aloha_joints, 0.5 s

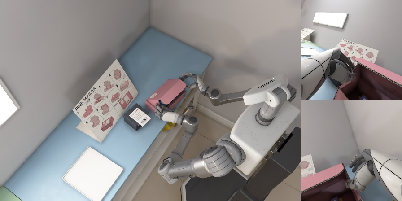R joints 8 40 -49 99 -63 -45 160, 608 -189 908, 74 51 -44, 67 -64 37, 37, tips 14 23 134, 25 79 133, 7 72 135, -11 70 131. L joints 26 17 -76 85 -55 -92 163, 595 31 894, 89 -24 -38, -39 -84 -38, 1, tips 17 -44 134, 26 -66 137, 7 -56 135, -11 -56 131. Torso joints 811. Base. Camera -33 771 2527, 36 -38 -85, -72 -69 1
[0.461, 0.298, -1.325, 1.479, -0.961, -1.603, 2.848, 0.01, 0.017, -0.044, 0.134, 0.026, -0.066, 0.137, 0.007, -0.056, 0.135, -0.011, -0.056, 0.131, 0.145, 0.691, -0.851, 1.725, -1.093, -0.787, 2.794, 0.35, 0.014, 0.023, 0.134, 0.025, 0.079, 0.133, 0.007, 0.072, 0.135, -0.011, 0.070, 0.131, 0.811, 0.000, 0.000, 0.000]

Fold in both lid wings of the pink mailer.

[0.461, 0.303, -1.327, 1.481, -0.957, -1.597, 2.845, 0.00, 0.019, -0.057, 0.129, 0.024, -0.054, 0.134, 0.007, -0.054, 0.135, -0.011, -0.057, 0.131, 0.306, 0.993, -0.965, 1.928, -0.521, -0.718, 2.375, 0.65, 0.011, 0.007, 0.133, 0.025, 0.092, 0.135, 0.007, 0.092, 0.135, -0.011, 0.093, 0.131, 0.810, 0.000, 0.000, 0.000]
